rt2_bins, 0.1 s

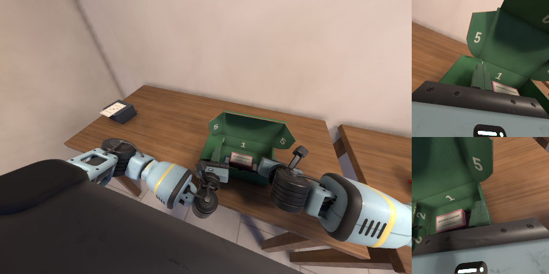R 516 -115 107, 81 -3 -59, -5 -100 -3, 0. L 496 95 102, 99 10 -3, 10 -98 14, 0. Base. Head 20 48. Camera 173 27 544, 63 23 -74, 34 -94 0

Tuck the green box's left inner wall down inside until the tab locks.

0 129 127 128 125 150 131 255 128 128 128 128 128 128 254 128 128 128 128 128
